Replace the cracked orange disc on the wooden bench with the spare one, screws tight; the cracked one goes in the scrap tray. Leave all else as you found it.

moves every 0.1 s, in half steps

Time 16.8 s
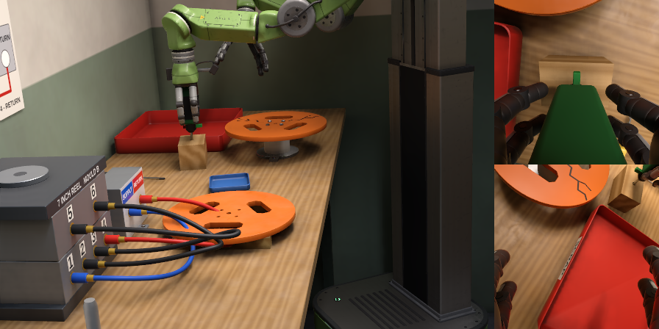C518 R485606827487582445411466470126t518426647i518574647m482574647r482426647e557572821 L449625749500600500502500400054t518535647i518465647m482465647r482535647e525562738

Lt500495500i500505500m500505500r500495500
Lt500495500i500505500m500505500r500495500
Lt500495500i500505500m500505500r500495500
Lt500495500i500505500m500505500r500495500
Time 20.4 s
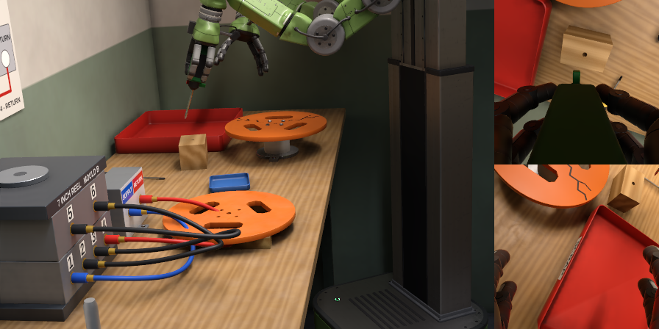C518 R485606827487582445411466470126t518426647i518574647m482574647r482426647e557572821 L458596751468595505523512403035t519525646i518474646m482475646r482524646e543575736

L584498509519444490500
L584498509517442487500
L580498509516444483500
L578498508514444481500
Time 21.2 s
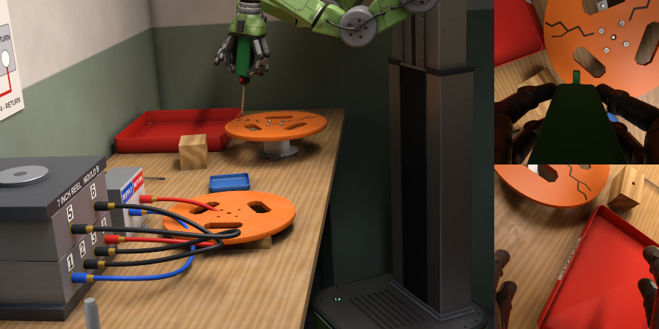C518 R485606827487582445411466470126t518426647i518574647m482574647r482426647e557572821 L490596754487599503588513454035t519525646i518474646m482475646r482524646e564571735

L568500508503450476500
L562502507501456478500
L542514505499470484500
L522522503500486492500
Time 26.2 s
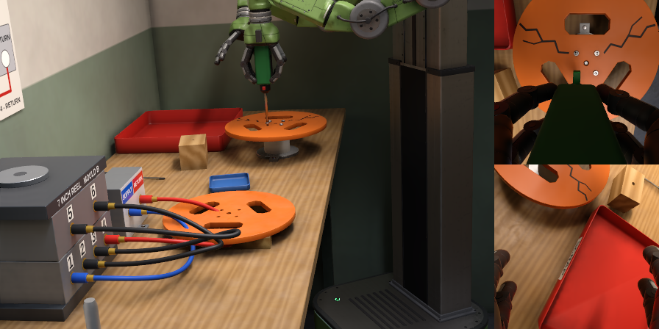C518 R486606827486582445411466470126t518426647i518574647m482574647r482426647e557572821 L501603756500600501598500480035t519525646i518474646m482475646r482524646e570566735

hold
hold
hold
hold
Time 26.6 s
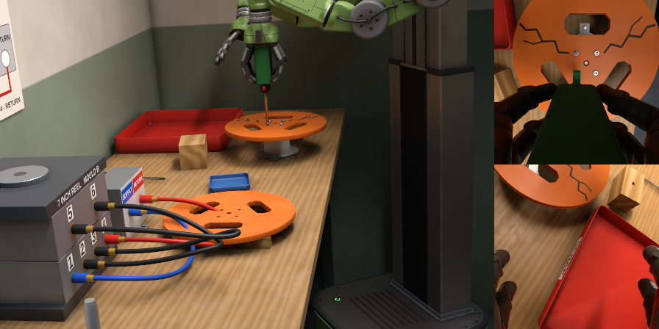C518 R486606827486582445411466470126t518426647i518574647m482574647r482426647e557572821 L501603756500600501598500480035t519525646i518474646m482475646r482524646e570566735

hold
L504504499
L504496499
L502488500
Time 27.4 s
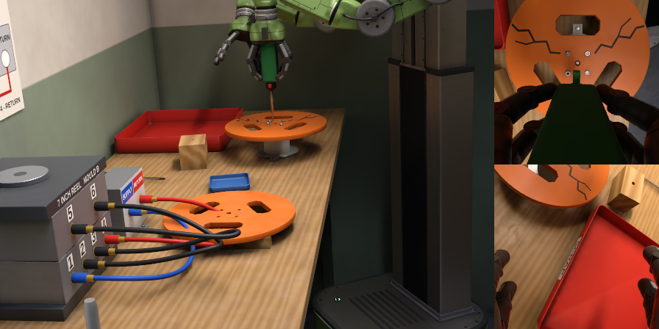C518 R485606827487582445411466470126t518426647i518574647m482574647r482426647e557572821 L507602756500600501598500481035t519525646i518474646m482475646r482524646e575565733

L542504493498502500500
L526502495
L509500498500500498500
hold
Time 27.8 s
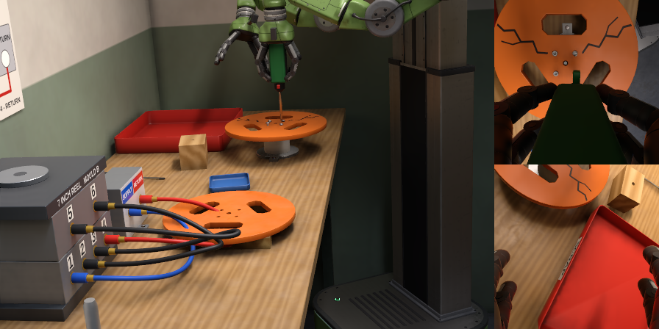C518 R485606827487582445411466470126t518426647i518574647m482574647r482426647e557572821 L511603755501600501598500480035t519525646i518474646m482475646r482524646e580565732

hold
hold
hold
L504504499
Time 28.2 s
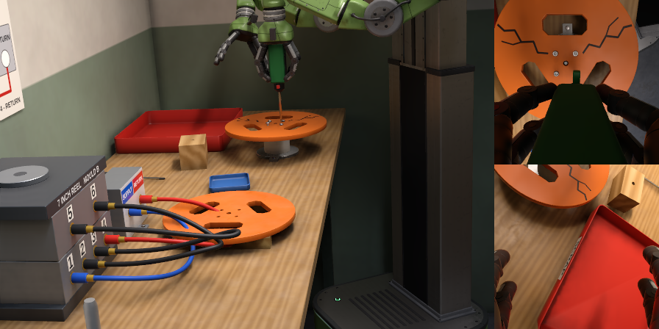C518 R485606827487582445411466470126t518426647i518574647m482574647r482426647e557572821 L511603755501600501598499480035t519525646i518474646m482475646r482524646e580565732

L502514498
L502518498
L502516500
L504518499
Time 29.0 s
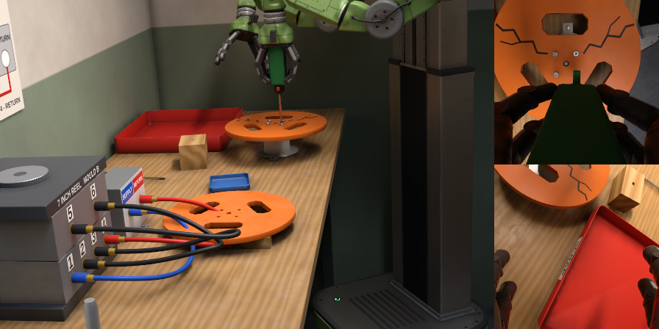C518 R486606827486582445411466470126t518426647i518574647m482574647r482426647e557572821 L511604755500600501598500480035t519525646i518474646m482475646r482524646e579567732

hold
hold
L504514499
hold
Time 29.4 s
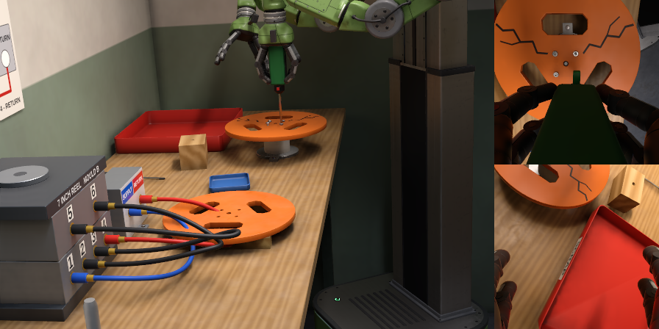C518 R486606827486582445411466470126t518426647i518574647m482574647r482426647e557572821 L511604755500600501598500480035t519525646i518474646m482475646r482524646e579566732

L502514498
hold
L502514498
L504514499
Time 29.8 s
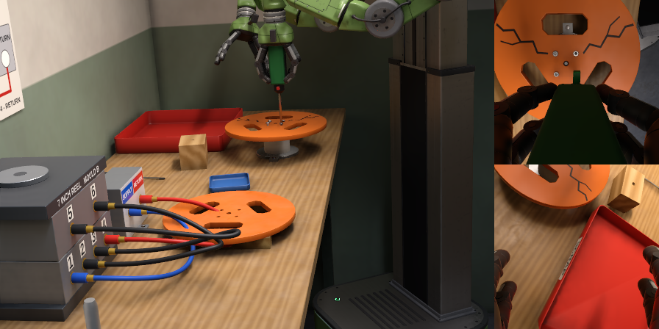C518 R486606827486582445411466470126t518426647i518574647m482574647r482426647e557572821 L511604755500600501598500480035t519525646i518474646m482475646r482524646e579566732

L504512499
hold
hold
hold
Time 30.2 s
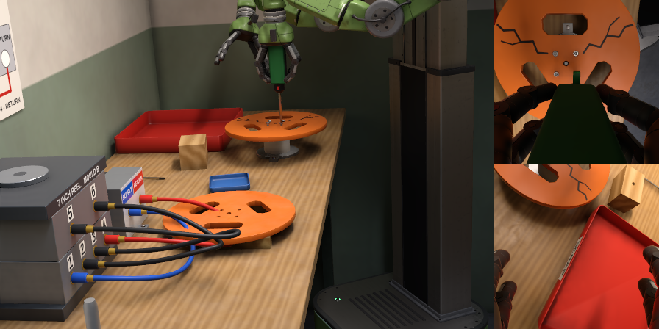C518 R486606827486582445411466470126t518426647i518574647m482574647r482426647e557572821 L511604755500600501598500480035t519525646i518474646m482475646r482524646e580566732

hold
hold
L502514498
hold
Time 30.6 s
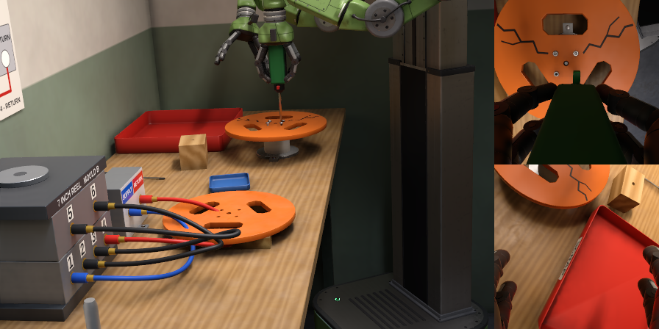C518 R486606827486582445411466470126t518426647i518574647m482574647r482426647e557572821 L511603755500600501598500480035t519525646i518474646m482475646r482524646e579566732

hold
L502514498
hold
hold
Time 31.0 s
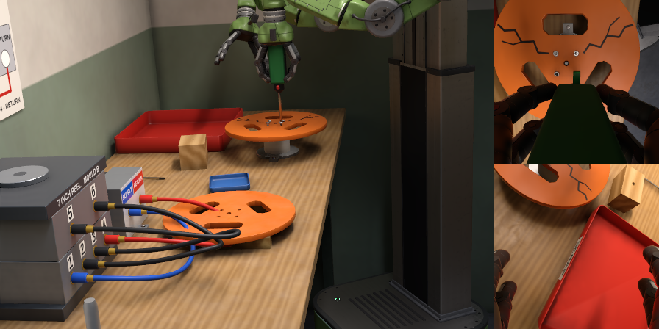C518 R486606827486582445411466470126t518426647i518574647m482574647r482426647e557572821 L511603755500600501598500480035t519525646i518474646m482475646r482524646e579566732

L504514499
hold
hold
hold
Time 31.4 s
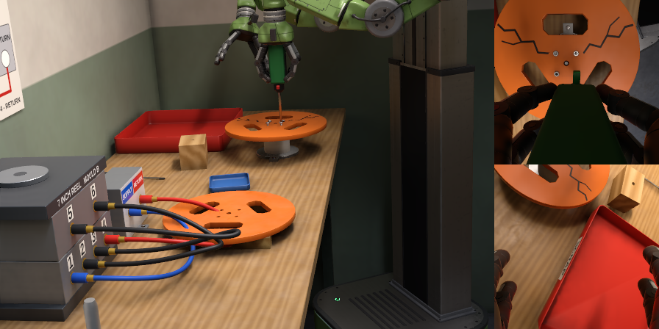C518 R486606827486582445411466470126t518426647i518574647m482574647r482426647e557572821 L511603755500600501598500480035t519525646i518474646m482475646r482524646e579566732

L504504499
L504496499
L502490498
L502484502
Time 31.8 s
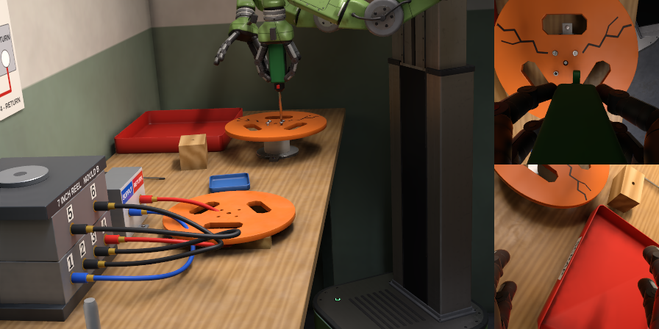C518 R485606827487582445411466470126t518426647i518574647m482574647r482426647e557572821 L511602755501600501598499480035t519525646i518474646m482475646r482524646e580565732

L506490520
L511500537
L511504543
L510504541
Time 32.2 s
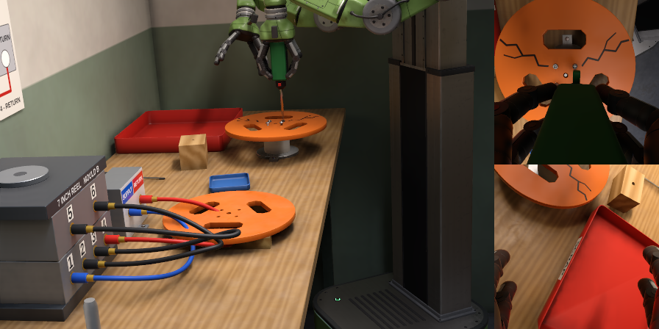C518 R485606827487582445411466470126t518426647i518574647m482574647r482426647e557572821 L512603762501600501598499480035t519525646i518474646m482475646r482524646e579564733

L505502524
hold
hold
hold
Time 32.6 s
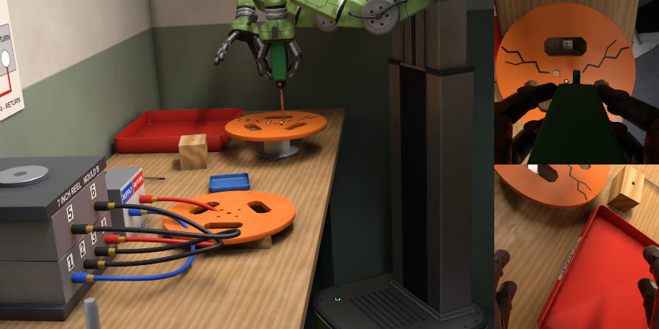C518 R485606827487582445411466470126t518426647i518574647m482574647r482426647e557572821 L512603764501600501598499480035t519525646i518474646m482475646r482524646e579564734

hold
L504500501
L502508500
L502516500
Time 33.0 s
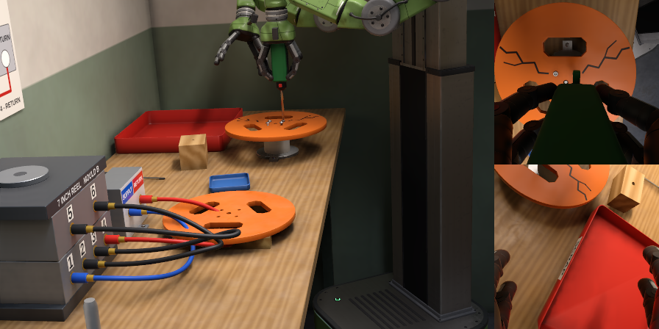C518 R485606827487582445411466470126t518426647i518574647m482574647r482426647e557572821 L512604764501600501598499480035t519525646i518474646m482475646r482524646e579565734

L502516500
L504518501
hold
L502514498
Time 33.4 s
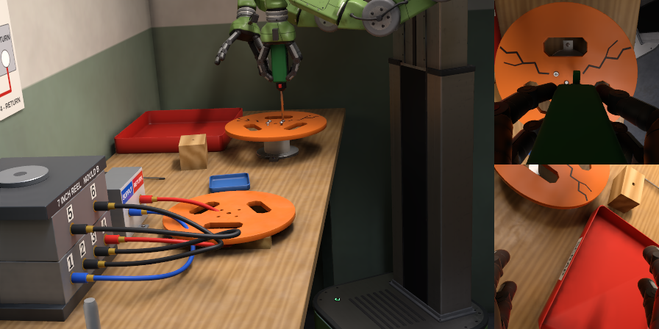C518 R486606827486582445411466470126t518426647i518574647m482574647r482426647e557572821 L512604765500600501598500480035t519525646i518474646m482475646r482524646e579565734

hold
hold
hold
L504512499
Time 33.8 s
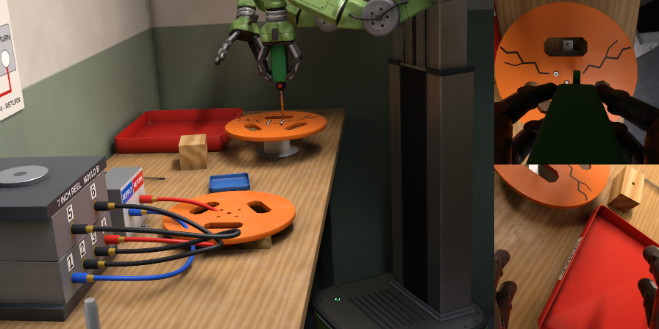C518 R486606827486582445411466470126t518426647i518574647m482574647r482426647e557572821 L512604765501600501598500480035t519525646i518474646m482475646r482524646e579565734

hold
hold
hold
hold
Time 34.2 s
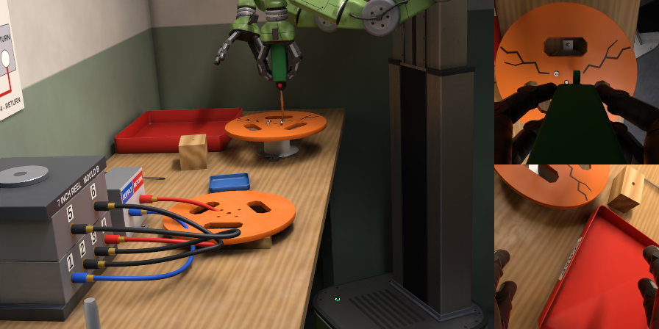C518 R486606827486582445411466470126t518426647i518574647m482574647r482426647e557572821 L512604765500600501598500480035t519525646i518474646m482475646r482524646e579565734

L502512498
hold
hold
hold
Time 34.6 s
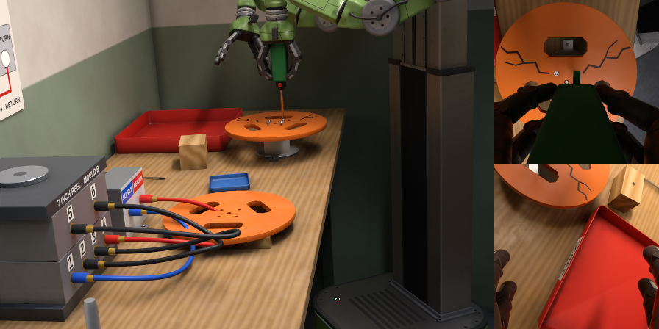C518 R486606827486582445411466470126t518426647i518574647m482574647r482426647e557572821 L512604765500600501598500480035t519525646i518474646m482475646r482524646e579565734

hold
hold
hold
L502514498
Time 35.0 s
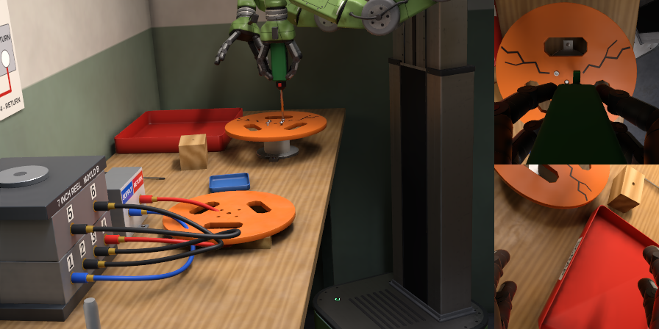C518 R486606827486582445411466470126t518426647i518574647m482574647r482426647e557572821 L512603765500600501598500480035t519525646i518474646m482475646r482524646e578565734

hold
L502514498
hold
L504514499
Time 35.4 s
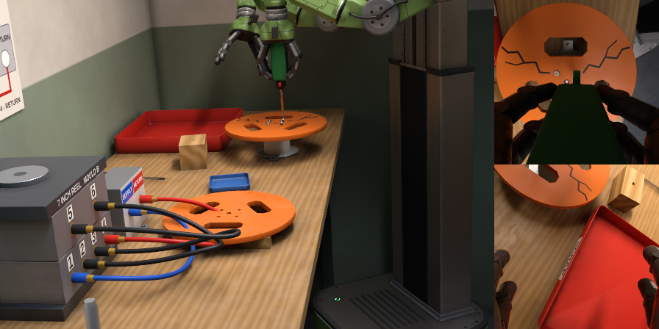C518 R486606827486582445411466470126t518426647i518574647m482574647r482426647e557572821 L512603765501600501598500480035t519525646i518474646m482475646r482524646e578564734

hold
L502514498
hold
hold
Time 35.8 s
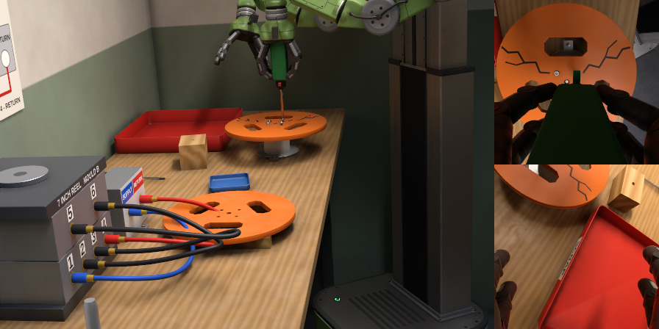C518 R486606827486582445411466470126t518426647i518574647m482574647r482426647e557572821 L512603765500600501598500480035t519525646i518474646m482475646r482524646e579564734

hold
hold
L504512499
L504504499
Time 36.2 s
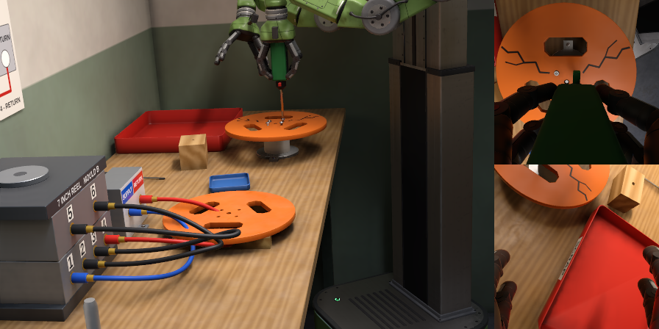C518 R485606827486582445411466470126t518426647i518574647m482574647r482426647e557572821 L512603764501600501598500480035t519525646i518474646m482475646r482524646e579564734

L502496498
L502490500
L500484500
L483488503
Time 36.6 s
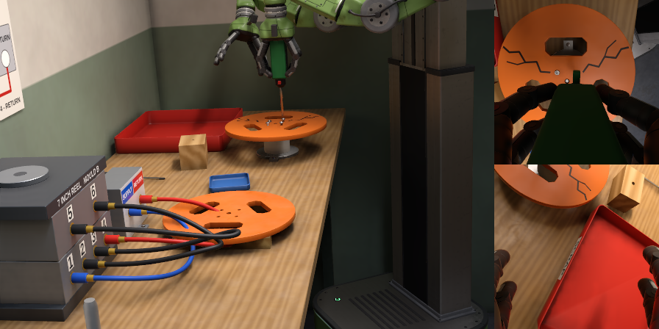C518 R485606827487582445411466470126t518426647i518574647m482574647r482426647e557572821 L512601765501600501598499480035t519525646i518474646m482475646r482524646e579563734

L466498505
L460504506
L462504504
L477502503
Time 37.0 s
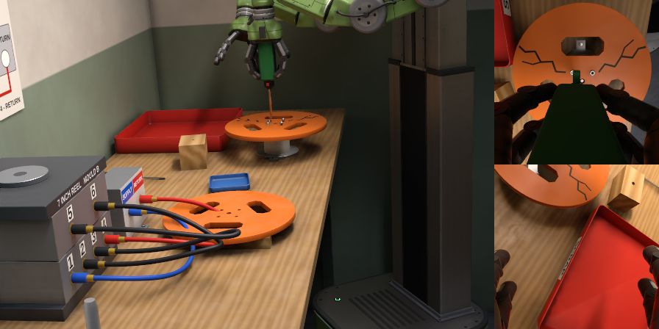C518 R485606827487582445411466470126t518426647i518574647m482574647r482426647e557572821 L503603766501600501598499480035t519525646i518474646m482475646r482524646e571563737

hold
hold
hold
hold
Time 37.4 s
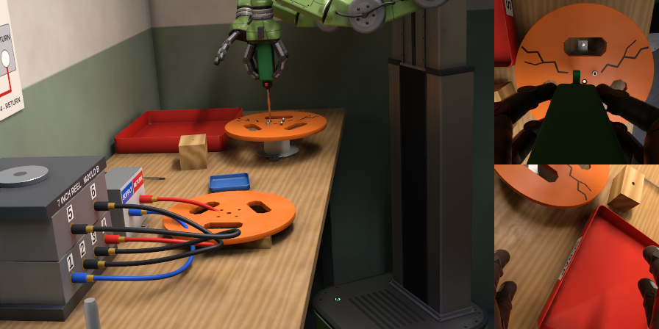C518 R485606827487582445411466470126t518426647i518574647m482574647r482426647e557572821 L503603766501600501598499480035t519525646i518474646m482475646r482524646e570563737

hold
L500500500
hold
hold
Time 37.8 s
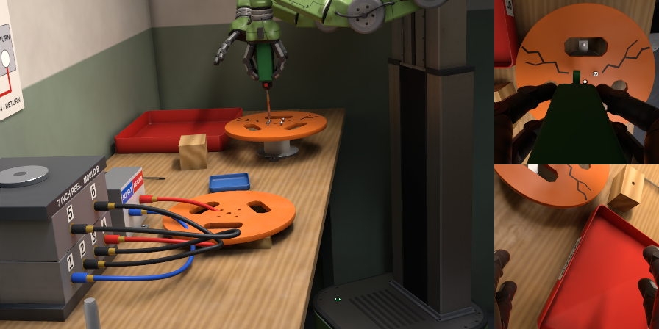C518 R485606827487582445411466470126t518426647i518574647m482574647r482426647e557572821 L503603766501600501598499480035t519525646i518474646m482475646r482524646e570563737

hold
L502498498
L502508498
L502518498
L502518498
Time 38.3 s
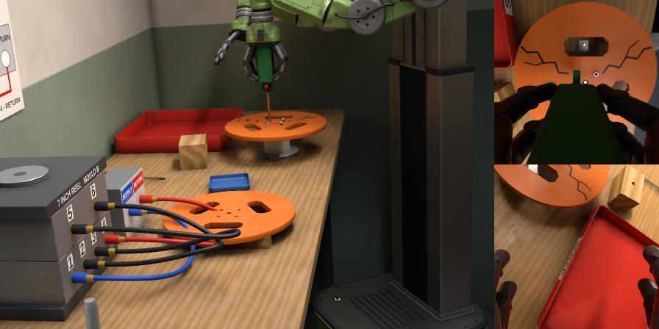C518 R485606827487582445411466470126t518426647i518574647m482574647r482426647e557572821 L503604766501600501598500480035t519525646i518474646m482475646r482524646e570564737

L504518499
L502516498
hold
L502514498
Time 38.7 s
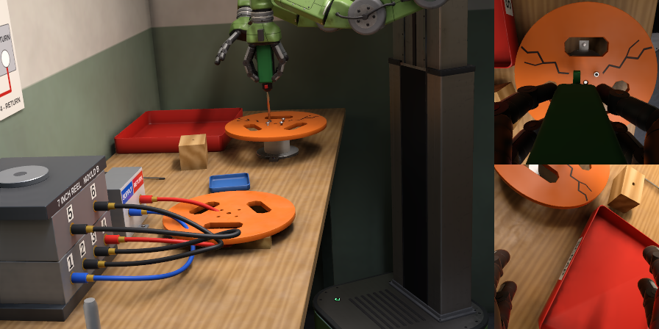C518 R486606827486582445411466470126t518426647i518574647m482574647r482426647e557572821 L503604766500600501598500480035t519525646i518474646m482475646r482524646e570564737

hold
L502514498
hold
L502512498
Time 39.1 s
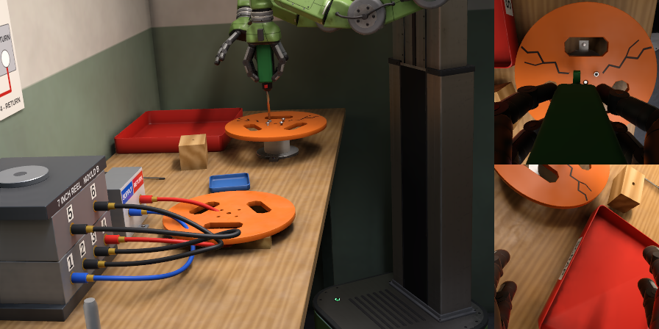C518 R486606827486582445411466470126t518426647i518574647m482574647r482426647e557572821 L503604766501600501598500480035t519525646i518474646m482475646r482524646e570564737

hold
hold
hold
hold
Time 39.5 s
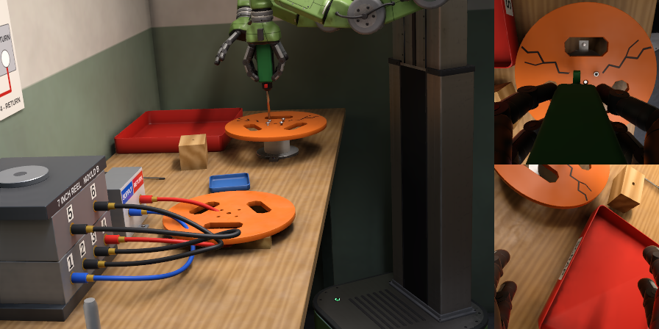C518 R486606827486582445411466470126t518426647i518574647m482574647r482426647e557572821 L503604766501600501598499480035t519525646i518474646m482475646r482524646e570564737

L504512499
hold
hold
L502514498
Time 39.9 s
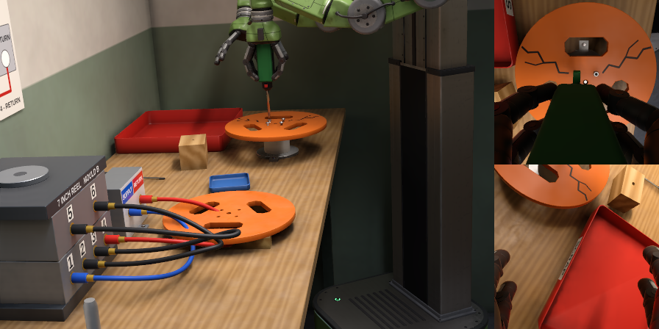C518 R486606827486582445411466470126t518426647i518574647m482574647r482426647e557572821 L503604766501600501598500480035t519525646i518474646m482475646r482524646e570564737

L502514498
hold
L502512498
hold
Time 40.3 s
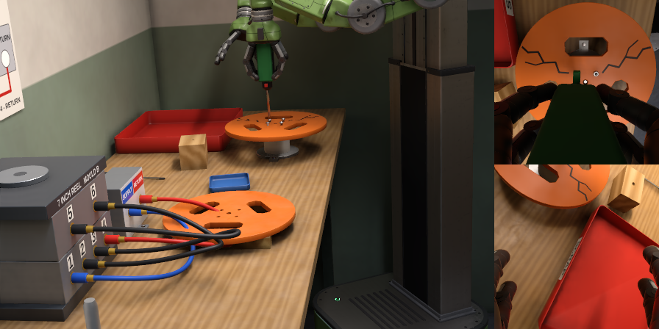C518 R486606827486582445411466470126t518426647i518574647m482574647r482426647e557572821 L503603766501600501598500480035t519525646i518474646m482475646r482524646e570563737

hold
hold
hold
hold
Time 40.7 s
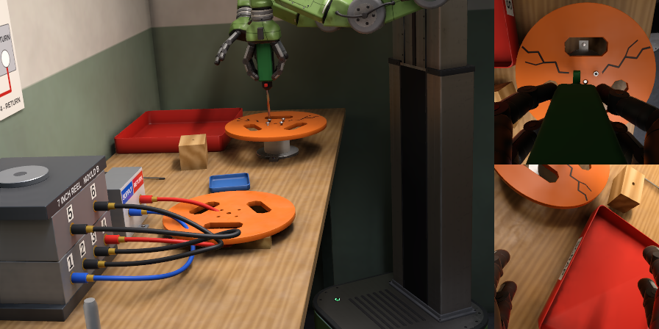C518 R486606827486582445411466470126t518426647i518574647m482574647r482426647e557572821 L503603766501600501598500480035t519525646i518474646m482475646r482524646e570563737

L502514498
hold
hold
hold
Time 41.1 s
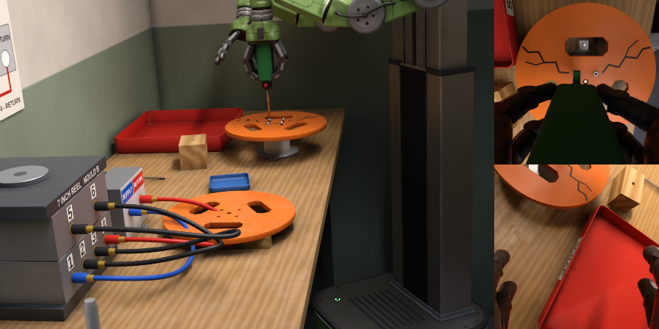C518 R486606827486582445411466470126t518426647i518574647m482574647r482426647e557572821 L503603766501600501598500480035t519525646i518474646m482475646r482524646e570563737

hold
L504504499
L504494499
L502488498
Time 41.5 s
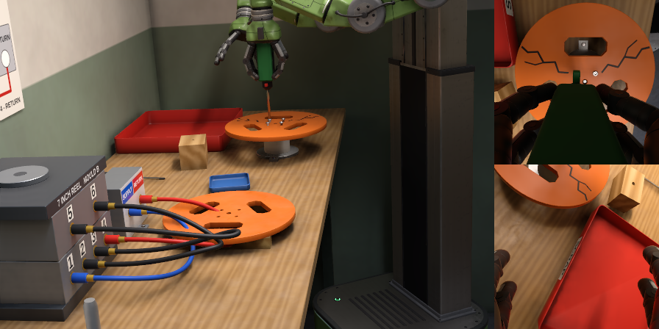C518 R485606827487582445411466470126t518426647i518574647m482574647r482426647e557572821 L503603766501600501598499480035t519525646i518474646m482475646r482524646e570563737

L501480496
L499474485501496504500
R502498502t500503500i500498500m500498500r500502500 L494472470500490508500
R483498511t500508500i500492500m500492500r500508500 L486478440501480515500
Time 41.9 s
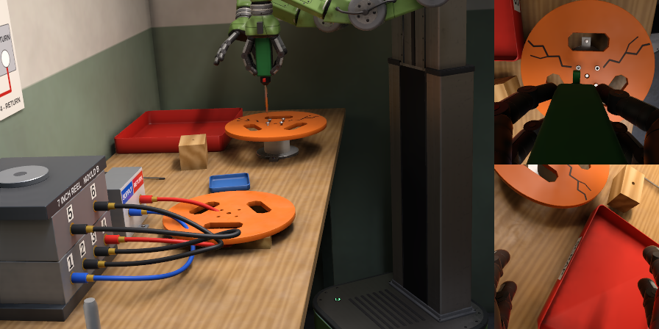C518 R485606827487582445411466470126t518427647i518573647m482573647r482427647e556572821 L502599763498600501599502483035t519525646i518474646m482475646r482524646e571561736

R461498522t500512500i500488500m500488500r500512500 L478486412502472521500
R435500536502498500500t500511500i500489500m500489500r500511500 L475492397500470520500
R418502542505496503500t500508500i500489500m500489500r500511500e458498526 L477494395500470518500e517532479
R423502525516486512500t500506500i500489500m500489500r500511500 L481494396499472516500
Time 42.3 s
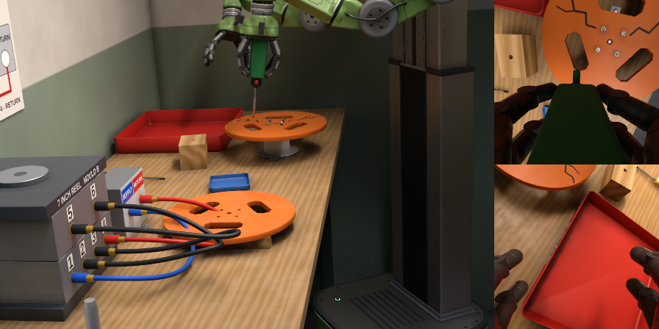C518 R472606834487583446412466469103t518440647i518560647m482560647r482440647e544571828 L496597743484599501599516504035t519525646i518474646m482475646r482524646e575566731

R441502498527474518500t500504500i500489500m500489500r500511500 L485496395499472514500
R465502474534468521500t500505500i500489500m500489500r500511500 L492496392500474512500
R484504460534466523500t500507500i500496500m500496500r500504500 L499496389498476512500
R492506451534464523500t500508500i500496500m500496500r500504500 L503496388498476510500
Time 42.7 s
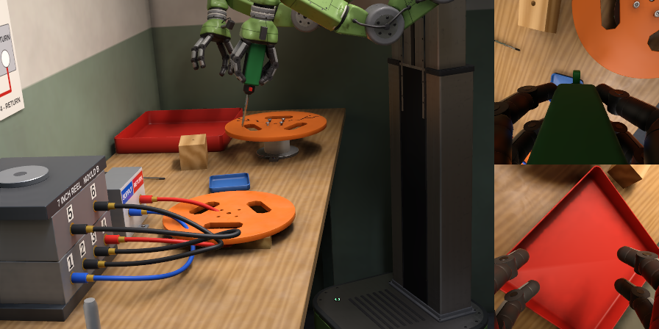C518 R463608831485591462426464443085t518447647i518548647m482548647r482452647e541572827 L492596720475597497594525523035t519525646i518474646m482475646r482524646e577570727

R490508449532462523500t500501500i500499500m500499500r500501500 L506498391498476510500
R487508446530456523500t500506500i500483498m500483498r500517498 L510498394496476507500
R488510442528454520500t500499500i500499500m500499500r500501500 L513498397495476505500
R490512439526450520500t500502500i500499500m500499500r500501500 L518498395495476505500
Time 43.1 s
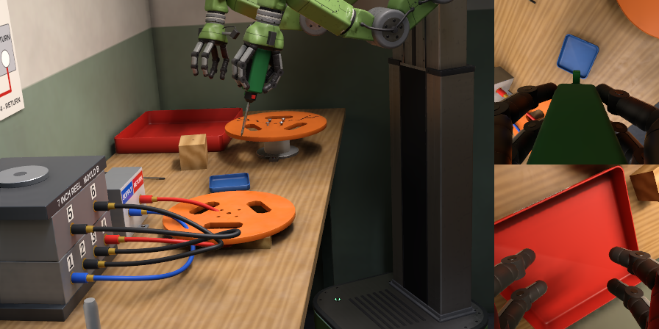C518 R460610820480595478454471416070t518453647i518538646m482538646r482461646e544575823 L494596697471595490587530539035t519525646i518474646m482475646r482524646e577572724

R493510435525448517500t500502499i500507500m500507500r500493500 L524498397495476505500
R496510432523446517500 L530496396495474503500
R498512430519444514500t500502500 L533496399495474503500
R503512429518442514500i500501500m500501500r500499500 L539498402495474503500
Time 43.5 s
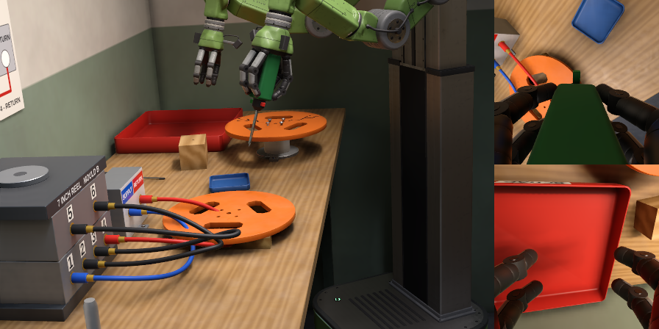C518 R458613805475596486494484401075t518454646i518545646m482545646r482455646e546576820 L499596674471594483578534553035t519525646i518474646m482475646r482524646e577572720

R505512427518440514500 L543496403496474501500
R509512426516438512500 L548496406496474501500
R513510427514438509500 L552496409496472501500
R519508430512438509500 L556498409496472501500
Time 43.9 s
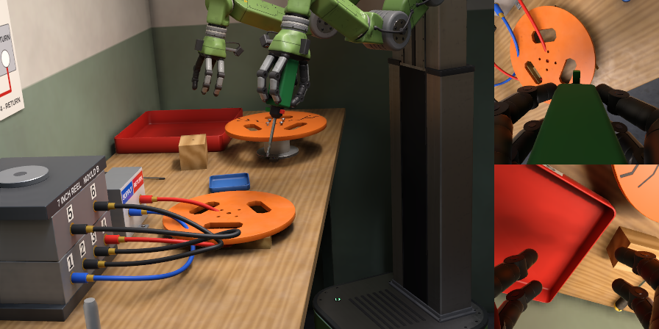C518 R459615789474596487540498408075t518454647i518545646m482545646r482455646e547576818 L509596653474593475566536566035t519525646i518474646m482475646r482524646e577572715

R522508433511438508500 L559498412496470501500
R524506435511440506500 L565496415498468502500
R528502436511440506500 L566496418497466504500
R529500439511438506500 L569496423496466507500
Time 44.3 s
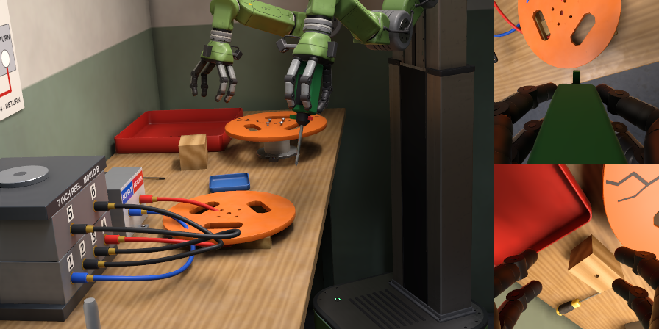C518 R464617775475596484576509435075t518454647i518545646m482545646r482455646e547576816 L522596634479592468548538579035t519525646i518474646m482475646r482524646e577571710

R532502443513438505500 L568496428498466510500
R533506448514438503500 L555496444498472508500
R535508450516440503500 L537496461497480505500
R535512452516442501500 L518496483497490504500
